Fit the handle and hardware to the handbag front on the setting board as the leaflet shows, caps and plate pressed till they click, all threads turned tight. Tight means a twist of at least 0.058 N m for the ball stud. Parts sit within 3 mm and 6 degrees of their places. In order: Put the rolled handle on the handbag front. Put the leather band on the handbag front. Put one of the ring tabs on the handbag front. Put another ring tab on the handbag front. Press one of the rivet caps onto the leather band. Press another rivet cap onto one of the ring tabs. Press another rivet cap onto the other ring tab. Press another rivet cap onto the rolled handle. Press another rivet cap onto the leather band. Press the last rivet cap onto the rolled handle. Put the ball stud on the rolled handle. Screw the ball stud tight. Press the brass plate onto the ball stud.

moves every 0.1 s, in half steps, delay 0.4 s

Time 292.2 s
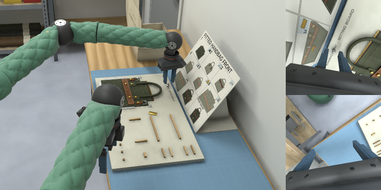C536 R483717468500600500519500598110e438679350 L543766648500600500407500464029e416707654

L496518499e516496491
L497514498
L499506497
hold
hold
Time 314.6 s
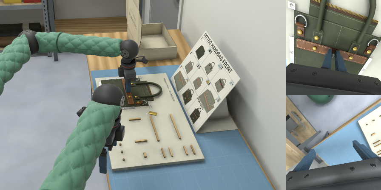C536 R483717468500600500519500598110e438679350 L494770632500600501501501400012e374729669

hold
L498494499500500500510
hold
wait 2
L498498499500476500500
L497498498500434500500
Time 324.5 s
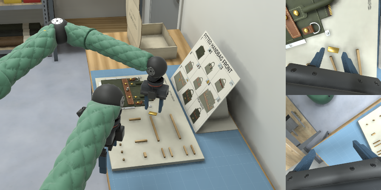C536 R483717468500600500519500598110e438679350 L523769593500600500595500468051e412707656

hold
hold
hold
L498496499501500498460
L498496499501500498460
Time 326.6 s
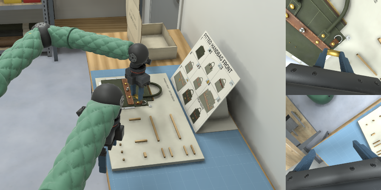C536 R482717468500600500519500598110e438679350 L500761611501600500562499421035e385722667

L455504532502530501500
L466506523500520500500
L477504513500512500500
hold
hold
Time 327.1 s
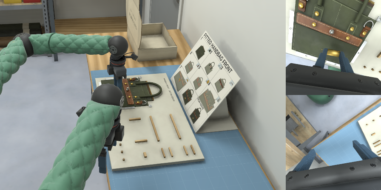C536 R483717468500600500519500598110e438679350 L480762627501600500524499403035e364737670

L498496499
hold
hold
L498506499
L498516499
L498520499500502500500
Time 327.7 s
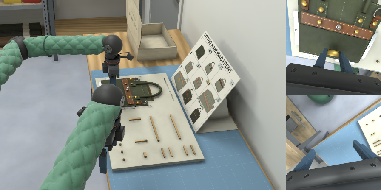C536 R483717468500600500519500598110e438679350 L477763629500600499519499402035e361739670

L496520499
L496516499
L498510499
L498504499
L498502499
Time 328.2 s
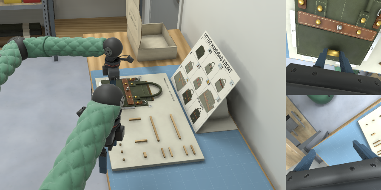C536 R483717468500600500519500598110e438679350 L477768629500600499518499402035e360739670

L498504499
L497506498
L497508498
L498512499
L498516499
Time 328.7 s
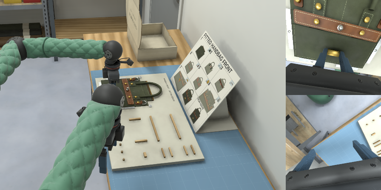C536 R483717468500600500519500598110e438679350 L477770629500600499518499402035e359739670

L498518499
L498518499
L498516499499500502500
L498508499e504504501
L497498498
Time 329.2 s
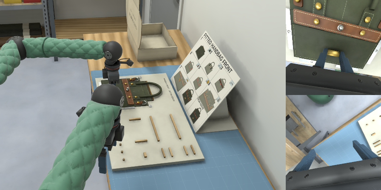C536 R482717467500600500519500598110e439679351 L477771629500600500518500402035e359739670

L497496498
hold
hold
hold
L497496498500500500525
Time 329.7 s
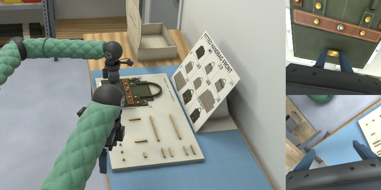C536 R483718468500600500519500598110e439680351 L477771629500600500518500402035e360740670

hold
hold
hold
L498494499
L498476499
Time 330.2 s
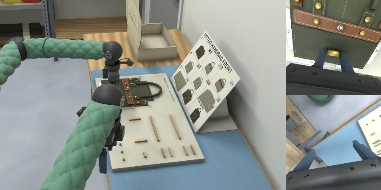C536 R483717468500600500519500598110e438679350 L477771629500600500518500402060e360740670

L500452500
L507426500
L514410500e544476498
L527406503
L536406507
L543408507
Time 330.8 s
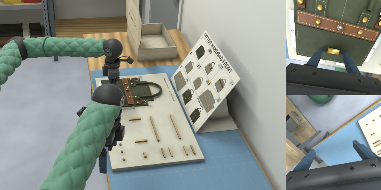C536 R483717468500600500519500598110e438679350 L477764629500600500518500402060e362738670

L543410507
L540414505
L539418507
L530434505
L519454503
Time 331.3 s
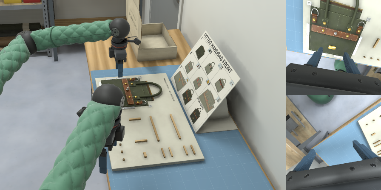C536 R483717468500600500519500598110e438679350 L487739631500600499518500402060e376727669

L509474501
hold
hold
L497496498
hold
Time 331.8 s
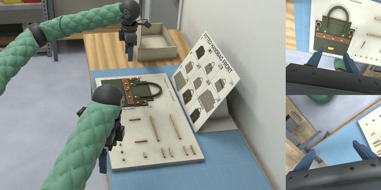C536 R483717468500600500519500598110e438679350 L495723632500600500518500402060e385718667

hold
hold
hold
hold
hold
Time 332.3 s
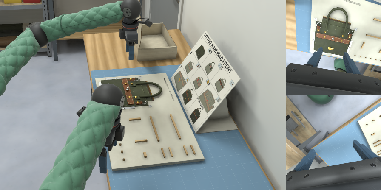C536 R483717468500600500519500598110e438679350 L495723632500600500518500402060e385718667

hold
hold
hold
hold
hold
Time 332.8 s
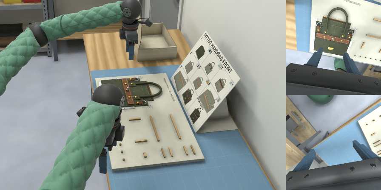C536 R483717468500600500519500598110e438679350 L495723632500600500518500402060e385718667

done
